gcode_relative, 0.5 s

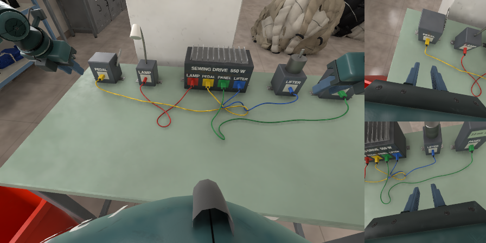R 495 -298 1007, 50 7 -86, 14 -99 0, 30. L 553 408 969, 52 0 -85, 0 -100 0, 30. Base. Head 7 48. Camera 107 10 1273, 66 8 -74, 12 -99 0

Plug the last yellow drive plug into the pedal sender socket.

M2
